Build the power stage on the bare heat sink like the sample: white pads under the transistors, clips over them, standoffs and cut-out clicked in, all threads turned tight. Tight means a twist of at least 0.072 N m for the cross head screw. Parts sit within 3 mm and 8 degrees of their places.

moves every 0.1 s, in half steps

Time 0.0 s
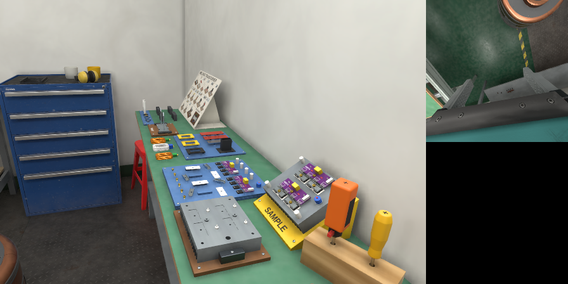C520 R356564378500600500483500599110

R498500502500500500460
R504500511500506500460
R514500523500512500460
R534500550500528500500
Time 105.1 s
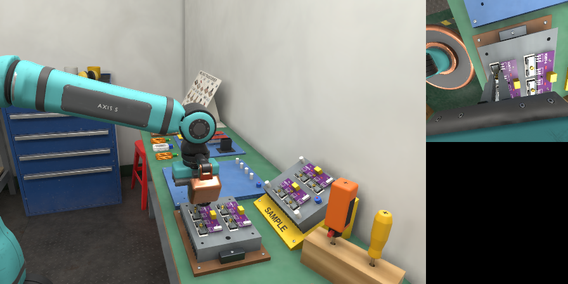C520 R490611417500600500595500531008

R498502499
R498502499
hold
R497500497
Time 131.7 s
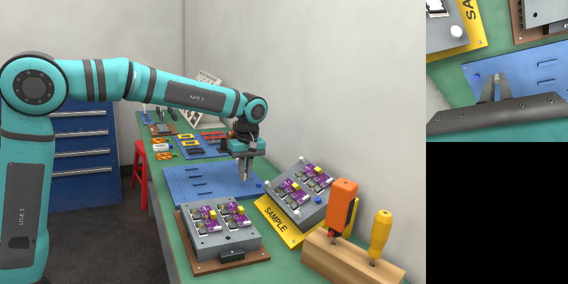C520 R526613464500600500405500469011

R430472347
R438480366
R456500408
R475518448
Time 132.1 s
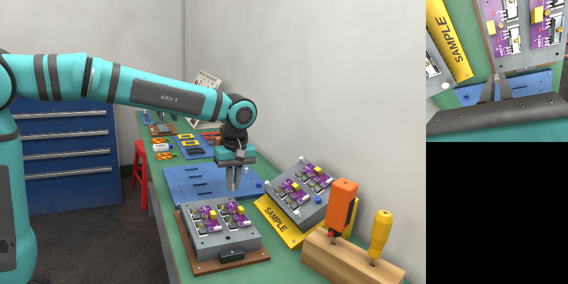C520 R515609440500600501405500469011

R490520480
hold
hold
hold
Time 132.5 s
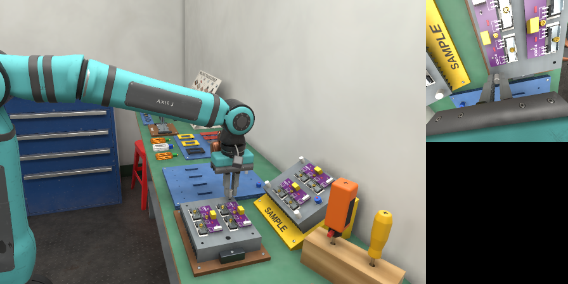C520 R514612438500600500405500469011

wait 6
R496504501
R496510501
R496518501
R497520501
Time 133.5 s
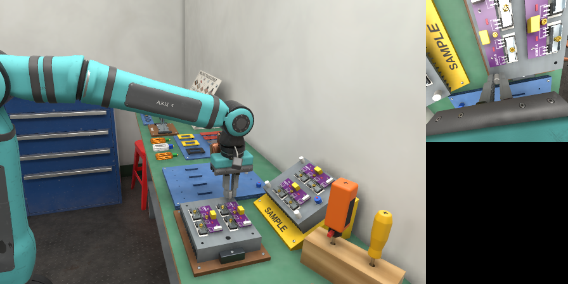C520 R514613438500600500405500469011

R497520501
R498518499
R498522499
R498524499
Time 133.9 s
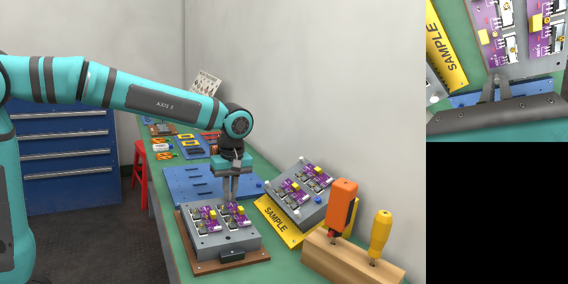C520 R514615438500600500405500469011

R498516499
R498506499
R498500499
R498496499
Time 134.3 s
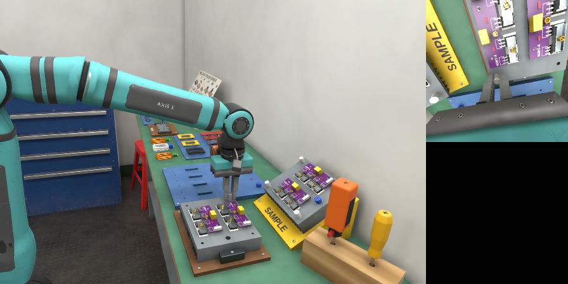C520 R514615438500600500405500469011

R498494499
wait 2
R498494499500500500510
R498494499500500500509
hold
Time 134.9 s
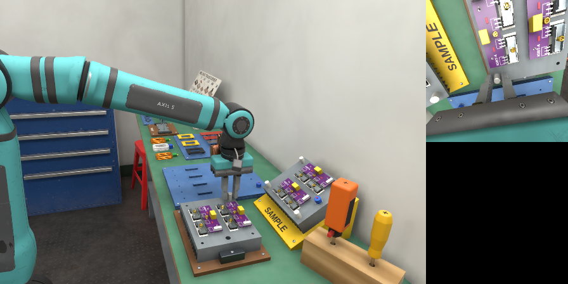C520 R514615438500600500405500469020

hold
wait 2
R496468499
R498444506
R507438536
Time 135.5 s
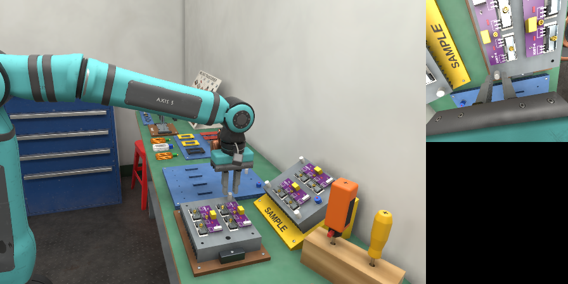C520 R514609439500600500405500469020

R520458574
R535488614
R544506643
R548514656
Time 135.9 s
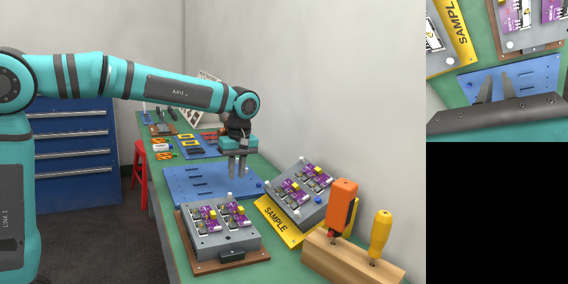C520 R520607458500600499405499469020

R548516663
R546516662
R546518658
R541524641
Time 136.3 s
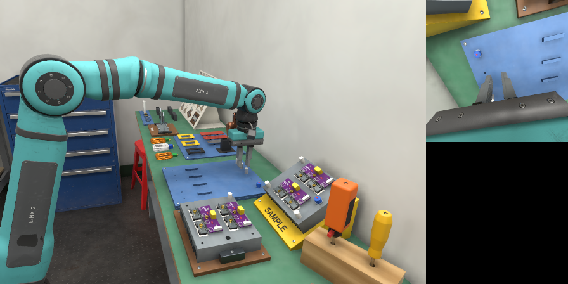C520 R528610482500600499405499469020

R536530617
R522534574
R509534537
R499522508
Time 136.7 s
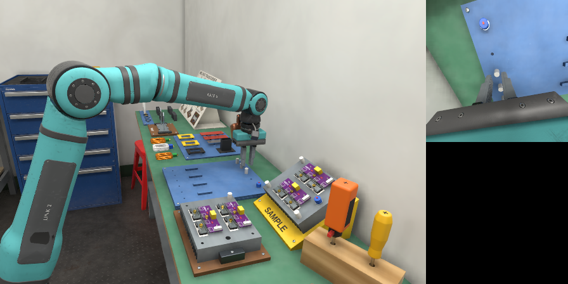C520 R533617498500600499405499469020

R498510499
hold
hold
hold
R498516499
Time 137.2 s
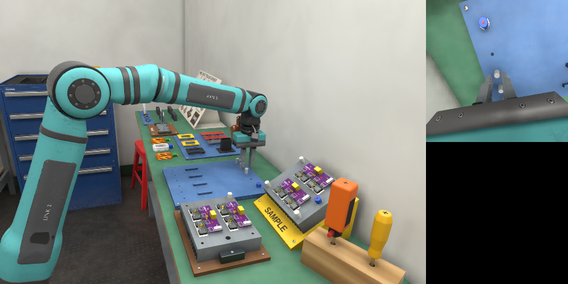C520 R533618498500600500405500469020

R498534499
R498538499
R498524499
R496508499
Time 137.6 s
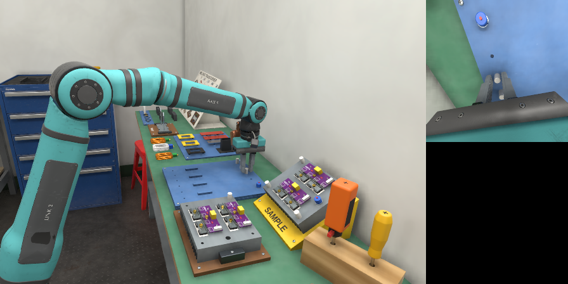C520 R533623498500600500405500469020

R496502499500500500480
hold
hold
hold
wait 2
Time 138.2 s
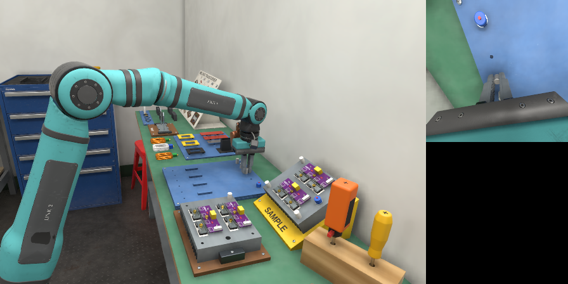C520 R533624498500600500405500469011

R498480499
R495464496
R480454472
R458458442
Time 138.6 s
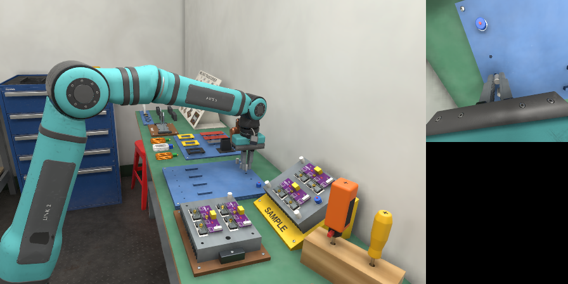C520 R531619496500600500405499469011

R433466407
R417472385
R409476374
R407478371
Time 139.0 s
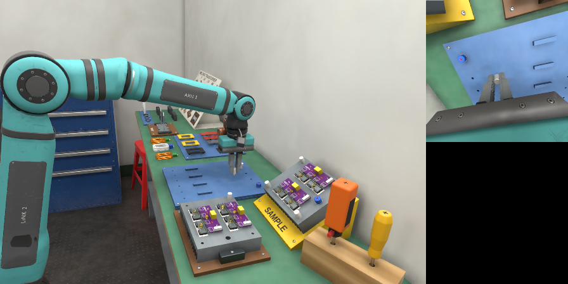C520 R520615480500600500405500469011

R405480370
R405480370
R406478369
R406478369
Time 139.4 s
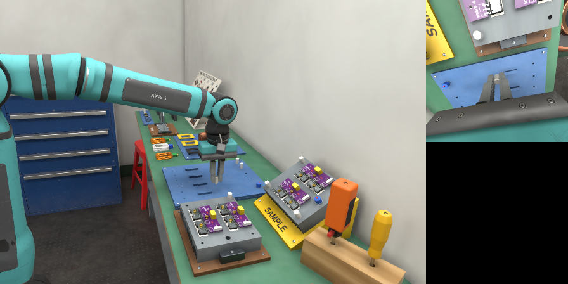C520 R502611455500600500405500469011

R405478370
R409480374
R417488387
R432498404
